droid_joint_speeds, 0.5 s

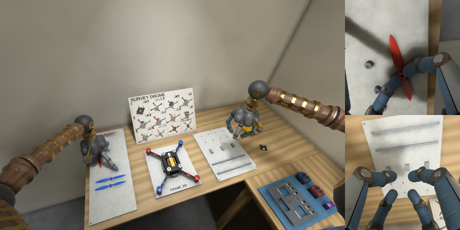R joints 77 77 -92 121 77 -95 7, 552 -399 190, 0 0 -100, 80 61 0, 38, tips 0 -29 179, 29 0 179, 0 29 179, -29 1 179. L joints 49 71 -100 77 73 -76 -20, 749 352 -1, 0 0 -100, -62 79 0, 11, tips 0 15 162, 142 0 161, 0 -15 162, -145 0 158. Torso joints 430. Base. Camera 116 170 852, 68 -28 -68, -33 -94 6

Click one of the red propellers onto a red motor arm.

[0.00, 0.00, 0.00, 0.00, 0.00, 0.00, 0.00, 0.80, 0.000, 0.000, 0.000, 0.000, 0.000, 0.000, 0.000, 0.000, 0.000, 0.000, 0.000, 0.000, 0.01, 0.05, -0.01, 0.05, 0.04, -0.01, 0.03, 1.00, 0.000, -0.003, 0.000, -0.026, 0.000, 0.016, 0.000, 0.003, 0.000, 0.018, 0.000, 0.013, 0.000, 0.000, 0.000, 0.000]
